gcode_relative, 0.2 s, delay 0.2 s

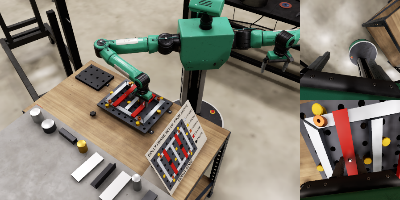R 363 -409 80, -1 0 -100, -64 -77 0, 30. L 382 333 332, 0 0 -100, 0 -100 0, 110. Base. Camera 1555 -395 1411, -68 2 -74, 5 100 -3

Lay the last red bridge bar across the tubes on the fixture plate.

T1 G91 G1 X0.5 Y-0.2 Z-0.1 A0.0 B0.0 C0.0 S42.9
